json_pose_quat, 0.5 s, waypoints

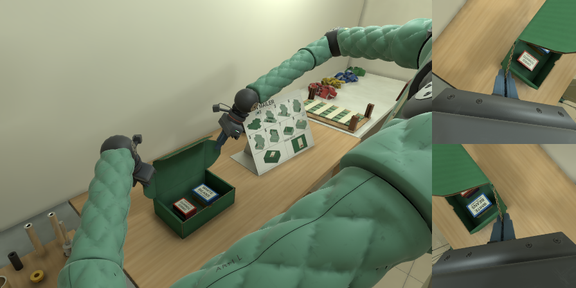R 683 -116 187, 34 36 -87, 79 -61 5, 2. L 749 200 186, 16 -47 -87, -97 -24 -5, 2. Base. Camera 179 661 770, 47 -71 -53, -83 -56 2
{"right": {"position": [0.683, -0.116, 0.187], "rotation": [0.089, -0.865, -0.431, -0.239], "gripper": 0.002}, "left": {"position": [0.749, 0.200, 0.186], "rotation": [0.138, 0.757, -0.603, 0.213], "gripper": 0.002}, "base": [0.000, 0.000, 0.000]}

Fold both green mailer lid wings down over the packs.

{"right": {"position": [0.662, -0.091, 0.182], "rotation": [0.026, -0.943, -0.172, -0.283], "gripper": 0.000}, "left": {"position": [0.720, 0.186, 0.182], "rotation": [0.081, 0.888, -0.364, 0.267], "gripper": 0.000}, "base": [0.000, -0.001, 0.000]}
